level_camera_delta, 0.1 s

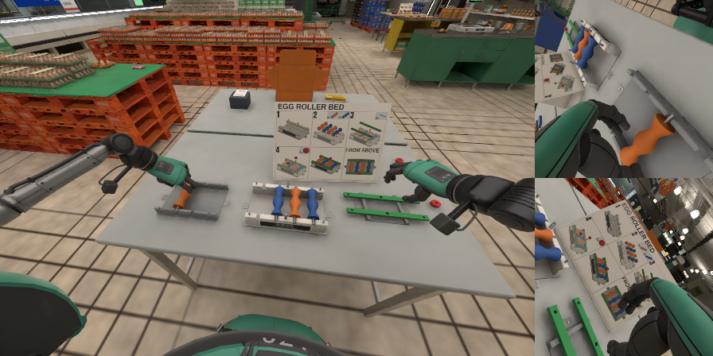R 354 371 317, 13 91 39, -41 -31 86, 46, tips 15 16 125, 23 77 125, 6 77 125, -10 40 66, -21 39 60. L -304 461 407, -15 92 36, -97 -21 13, 48, tips 15 -15 124, 24 -78 126, 6 -78 126, -10 -40 66, -22 -39 60. Base. Camera 540, -1 72 70, 100 1 0

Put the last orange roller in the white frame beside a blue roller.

R500500500500500500501t500500500i500500500m500500500l500500500 L500506500500500500501t500500500i500500500m500500500l500500500 B500500500
